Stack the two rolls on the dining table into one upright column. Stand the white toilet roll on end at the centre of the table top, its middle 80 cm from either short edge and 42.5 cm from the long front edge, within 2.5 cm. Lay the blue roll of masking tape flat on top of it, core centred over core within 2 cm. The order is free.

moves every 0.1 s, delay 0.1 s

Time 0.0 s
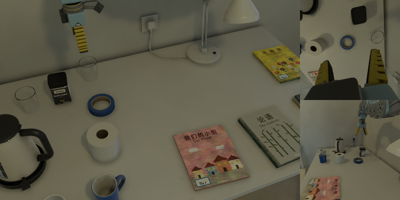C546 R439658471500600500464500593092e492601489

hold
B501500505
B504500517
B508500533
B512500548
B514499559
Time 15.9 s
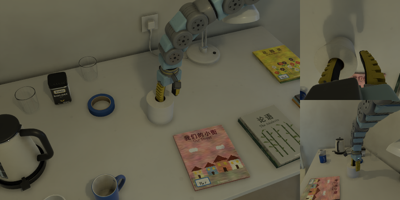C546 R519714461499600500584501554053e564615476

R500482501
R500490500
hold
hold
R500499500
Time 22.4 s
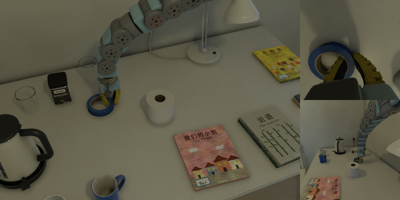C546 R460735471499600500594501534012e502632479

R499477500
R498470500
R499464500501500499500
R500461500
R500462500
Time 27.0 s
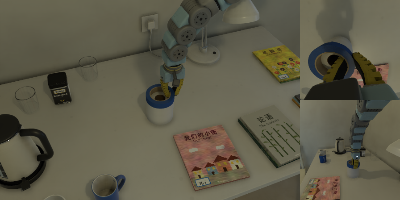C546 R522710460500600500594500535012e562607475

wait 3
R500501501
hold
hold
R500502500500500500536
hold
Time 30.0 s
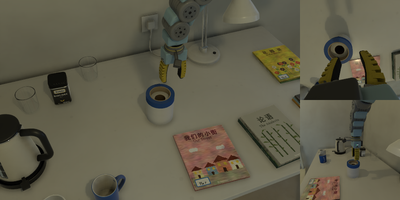C546 R522689460500600500594500534053e566591476

hold
hold
hold
hold
hold
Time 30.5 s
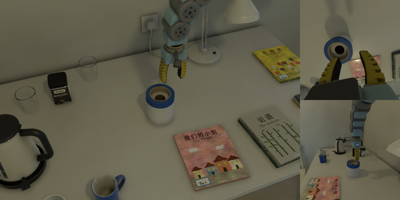C546 R522689460500600500594500534053e566591476

done
